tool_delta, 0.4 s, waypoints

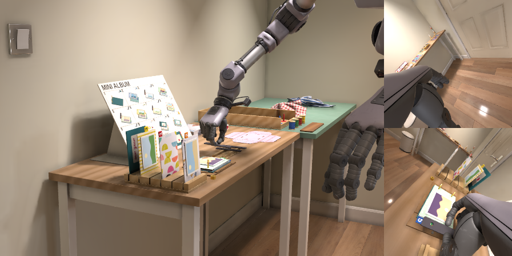R 86 387 1687, 1 100 0, -61 0 -79, 5, tips 15 31 109, 22 58 110, 5 44 65, -12 42 57, -28 39 52. L 241 200 665, 0 100 0, 88 0 48, 96, tips 15 12 123, 26 -105 124, 5 -106 125, -16 -106 122, -40 -102 103. Base. Camera 439, 0 19 98, 100 -1 0

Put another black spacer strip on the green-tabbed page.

R528611502500500500495t501504498i500495498m500500500r500500500l500500500 B500500500
